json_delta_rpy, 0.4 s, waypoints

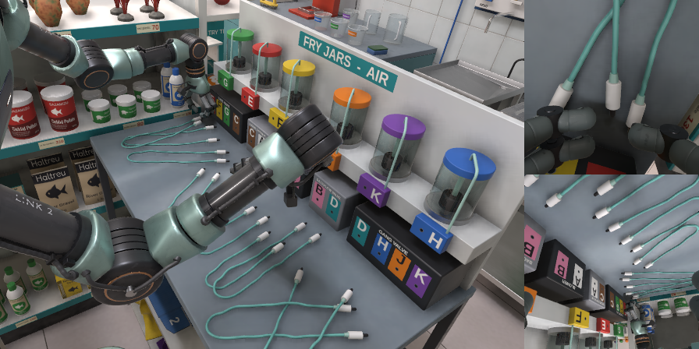R 557 -41 1070, 9 66 -75, -99 14 0, 126, tips 0 -75 146, 12 74 147, -12 74 147. L 547 569 889, 9 5 -99, -53 85 -1, 23, tips 0 21 129, 12 -19 130, -12 -20 130. Base. Camera 295 -604 1516, 32 74 -59, 94 -34 7

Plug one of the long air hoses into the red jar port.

{"right": {"position": {"x": -0.8, "y": -0.1, "z": 0.5}, "index": {"index_x": 0.0, "index_y": -0.1, "index_z": 0.0}, "middle": {"middle_x": 0.0, "middle_y": -0.1, "middle_z": 0.0}}, "left": {"position": {"x": 12.3, "y": 7.3, "z": 2.3}, "rotation": {"roll": 0.1, "pitch": 1.1, "yaw": 0.1}, "thumb": {"thumb_x": 0.0, "thumb_y": -0.7, "thumb_z": 0.0}, "index": {"index_x": 0.0, "index_y": -0.1, "index_z": -0.4}, "middle": {"middle_x": 0.0, "middle_y": -0.3, "middle_z": 0.0}}, "base": {"forward": 0.1, "left": -0.1, "turn_left": 0.0}}
